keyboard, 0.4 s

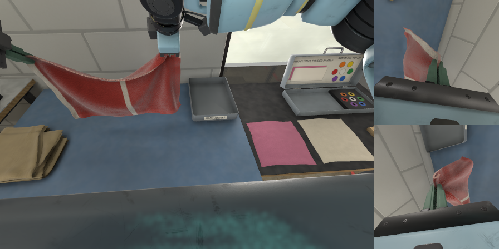R -48 210 445, -6 78 62, 4 62 -78, 4. L -449 219 408, -2 77 64, -9 -64 76, 3. Base. Head -4 52. Camera 1424, 0 79 62, 100 0 0

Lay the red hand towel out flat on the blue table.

R> a1 f5 w2 i2 q1 l1 x2 L> a2 r5 w2 j2 x2
